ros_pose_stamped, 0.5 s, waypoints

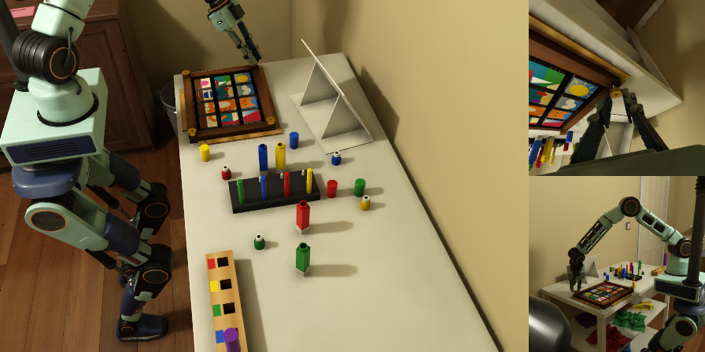R 542 307 861, 44 -32 -84, 59 81 0, 23. Base. Camera 384 -1024 1730, 9 68 -73, 98 -17 -4
pose: {position: {x: 0.5416, y: 0.3068, z: 0.8613}, orientation: {x: 0.297, y: 0.911, z: -0.089, w: 0.272}}
gripper: {position: 0.0232}
base: {forward: 0.0000, left: 0.0000, turn_left: 0.000}

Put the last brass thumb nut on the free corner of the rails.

pose: {position: {x: 0.5394, y: 0.3078, z: 0.8579}, orientation: {x: 0.297, y: 0.912, z: -0.088, w: 0.270}}
gripper: {position: 0.0083}
base: {forward: 0.0000, left: -0.0002, turn_left: 0.000}
